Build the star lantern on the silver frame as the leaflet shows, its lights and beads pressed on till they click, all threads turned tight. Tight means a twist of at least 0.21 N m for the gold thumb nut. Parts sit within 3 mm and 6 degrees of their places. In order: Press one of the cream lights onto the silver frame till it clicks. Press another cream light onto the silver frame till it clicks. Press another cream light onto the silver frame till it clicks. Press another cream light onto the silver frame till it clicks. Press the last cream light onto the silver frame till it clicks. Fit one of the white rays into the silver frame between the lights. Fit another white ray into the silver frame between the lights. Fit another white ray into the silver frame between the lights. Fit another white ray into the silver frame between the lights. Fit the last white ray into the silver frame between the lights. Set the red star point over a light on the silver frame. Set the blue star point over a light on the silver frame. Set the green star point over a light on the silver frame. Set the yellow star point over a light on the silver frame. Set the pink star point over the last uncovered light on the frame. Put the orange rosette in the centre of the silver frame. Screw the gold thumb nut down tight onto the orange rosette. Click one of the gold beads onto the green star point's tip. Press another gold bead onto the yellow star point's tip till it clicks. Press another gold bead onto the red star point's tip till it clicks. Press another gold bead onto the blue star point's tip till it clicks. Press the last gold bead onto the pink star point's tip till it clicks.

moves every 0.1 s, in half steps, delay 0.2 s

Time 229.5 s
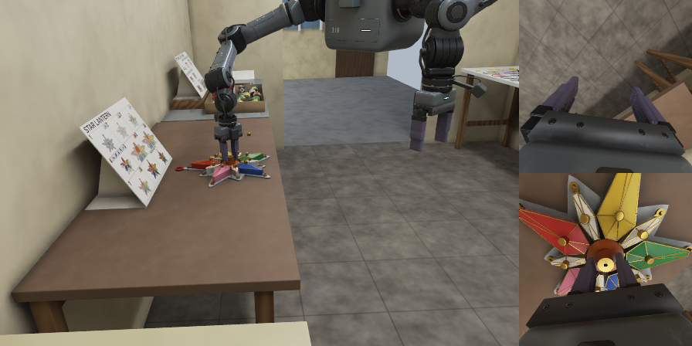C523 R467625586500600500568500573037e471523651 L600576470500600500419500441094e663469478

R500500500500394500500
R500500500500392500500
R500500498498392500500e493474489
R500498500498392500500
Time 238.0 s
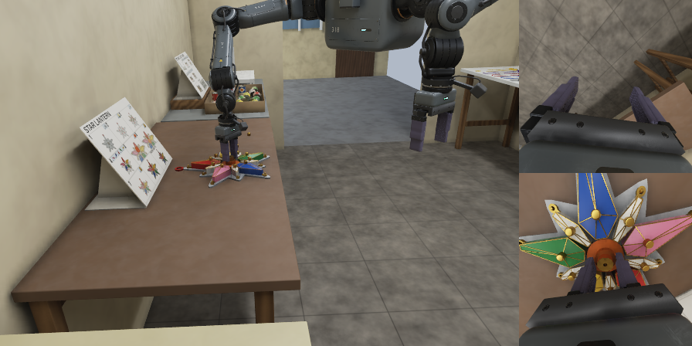C523 R467625586500600500447500415037e467506641 L600576470500600500419500441094e663469478

hold
R500500500
hold
hold
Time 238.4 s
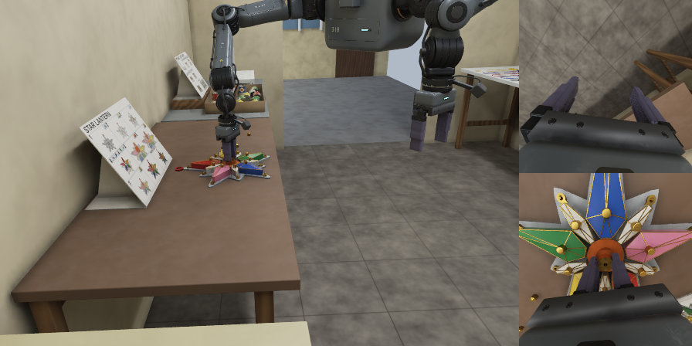C523 R467625586500600500457500410025e467504640 L600576470500600500419500441094e663469478

hold
R500502500500528500500
R500502500500558500500
R500504500500584500500
R500504500500600500500
R500504500500608500500
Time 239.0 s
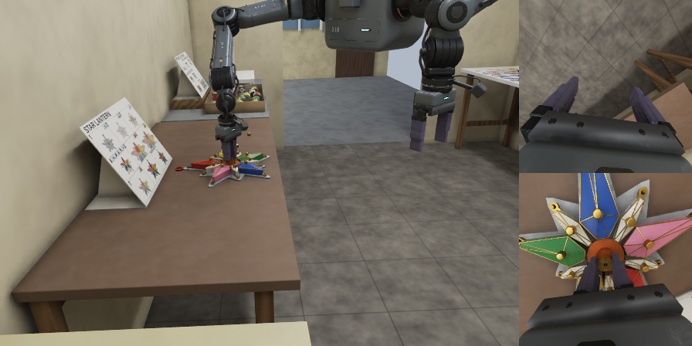C523 R467625586500600500438500421025e467506641 L600576470500600500419500441094e663469478

R500504500500610500500
R500504500500610500500
R500504500500610500500
R500504500500610500500
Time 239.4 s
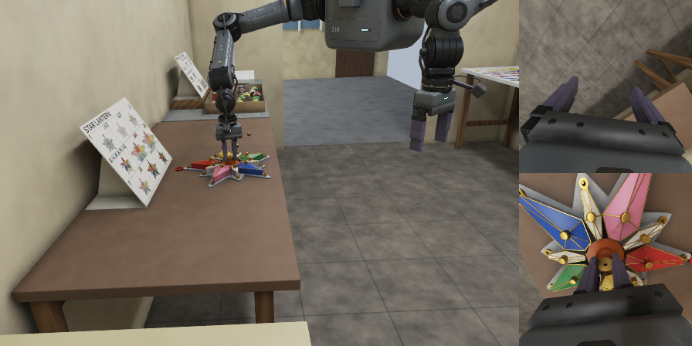C523 R467625586500600500401500489025e468512645 L600576470500600500419500441094e663469478

R500504500500608500500e505520510
R500504500500608500500
R500504500500610500500
R500504500498610500500
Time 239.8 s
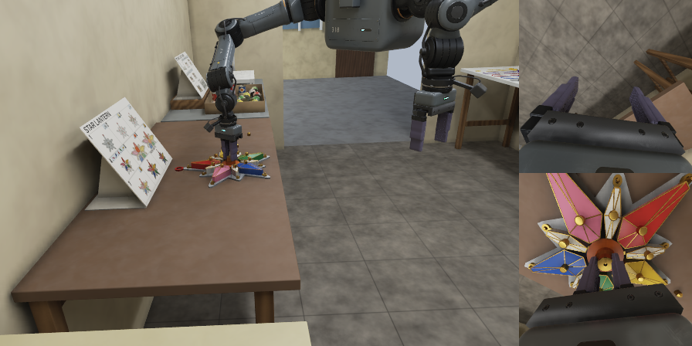C523 R467625586500600500425500566025e469517648 L600576470500600500419500441094e663469478

R500504500498610500500
R498504500500610500500
R498504500500610500500e508518507
R498504500500610500500
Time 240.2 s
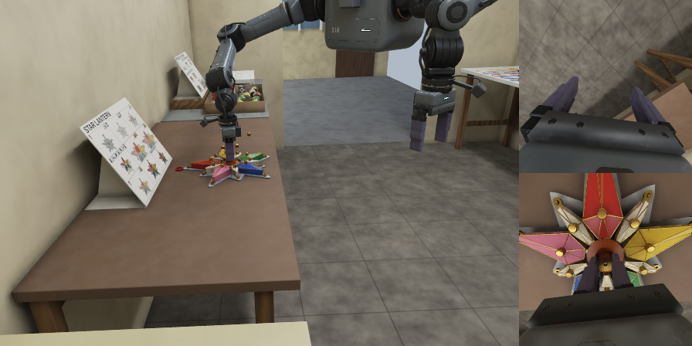C523 R467625586500600500510500600025e471523651 L600576470500600500419500441094e663469478

R500504500500608500500
R500504500500608500500
R500504500500610500500
R498504500500610500500
